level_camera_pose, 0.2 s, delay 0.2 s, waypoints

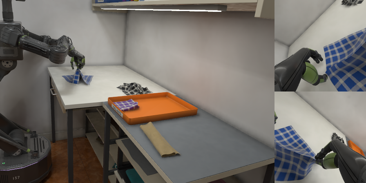R -407 396 1736, 3 100 0, 93 -3 35, 0, tips 14 39 125, 24 49 125, 7 51 126, -10 43 56, -22 42 51. L -479 451 1954, 1 100 1, -94 1 -34, 46, tips 15 -16 125, 24 -77 126, 6 -77 125, -10 -41 66, -21 -39 60. Base. Camera 1318, 2 30 95, 100 -7 0
R398599684503600500593497535000t500500500i500500500m500500500r500500500l500500500 L380613738501600501406501466046t500500500i500500500m500500500r500500500l500500500 B500500500

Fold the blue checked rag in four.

R394595681503600499596497529000t503521492i496491497m499490495l501499501 L382613736501600501403501478045m501501500r500501500
